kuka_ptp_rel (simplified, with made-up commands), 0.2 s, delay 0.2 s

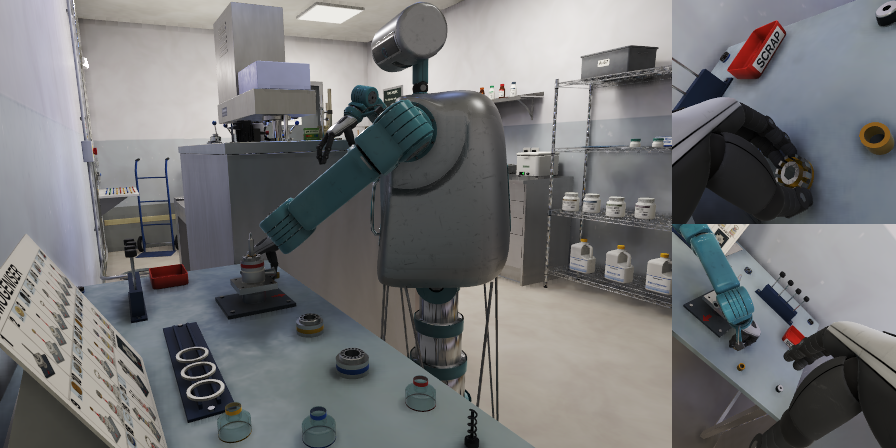R joints 67 69 -24 137 100 -89 21, 332 -228 348, 0 0 -100, 70 71 0, 96, tips 15 -12 123, 21 106 124, 4 106 125. L joints 55 11 -79 88 15 -88 88, 495 21 15, 0 -1 -100, -97 -25 1, 33, tips 15 -22 125, 24 -70 125, 6 -71 125. Torso joints 365. Base. Camera -109 1109 393, 32 -93 -18, -95 -32 -3

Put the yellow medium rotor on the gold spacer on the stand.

R: PTP_REL {A1 0.14, A2 -0.07, A3 -0.01, A4 -0.02, A5 0.04, A6 -0.10, A7 0.07}
L: PTP_REL {A1 2.43, A2 1.78, A3 1.81, A4 5.75, A5 2.58, A6 -4.17, A7 -1.87}
L: GRIP(16.2)
L: SET_thumb({thumb_x -0.1, thumb_y -2.0, thumb_z -0.5})
L: SET_index({index_x -0.3, index_y 3.1, index_z -1.1})
L: SET_middle({middle_x 0.0, middle_y 3.0, middle_z -0.4})
